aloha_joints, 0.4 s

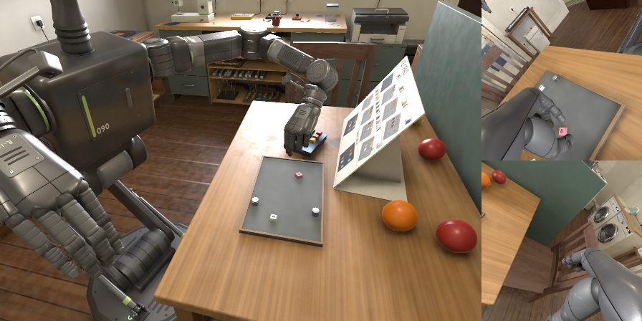R joints 103 73 -56 127 -96 98 -128, 410 -293 289, 0 0 -100, 100 0 0, 96, tips 15 -12 123, 21 106 124, 4 106 125, -13 107 122, -28 104 102. L joints 100 61 -99 87 128 -73 -81, 479 286 78, 1 -1 -100, 15 99 0, 11, tips 15 -29 124, 15 -65 125, 6 -43 74, -10 -40 66, -22 -39 59. Torso joints 190. Camera 704 -387 560, -42 68 -60, 87 50 -4
[1.745, 1.067, -1.725, 1.520, 2.235, -1.277, -1.419, 0.11, 0.015, -0.029, 0.124, 0.015, -0.065, 0.125, 0.006, -0.043, 0.074, -0.010, -0.040, 0.066, -0.022, -0.039, 0.059, 1.803, 1.269, -0.979, 2.223, -1.670, 1.704, -2.242, 1.00, 0.015, -0.012, 0.123, 0.021, 0.106, 0.124, 0.004, 0.106, 0.125, -0.013, 0.107, 0.122, -0.028, 0.104, 0.102, 0.190]

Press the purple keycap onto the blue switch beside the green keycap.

[1.736, 1.148, -1.727, 1.244, 2.245, -1.613, -1.857, 0.11, 0.015, -0.028, 0.124, 0.015, -0.064, 0.125, 0.006, -0.044, 0.074, -0.010, -0.041, 0.066, -0.021, -0.039, 0.058, 1.803, 1.268, -0.979, 2.222, -1.670, 1.705, -2.242, 1.00, 0.015, -0.012, 0.123, 0.021, 0.106, 0.124, 0.004, 0.106, 0.125, -0.013, 0.107, 0.122, -0.028, 0.104, 0.102, 0.190]
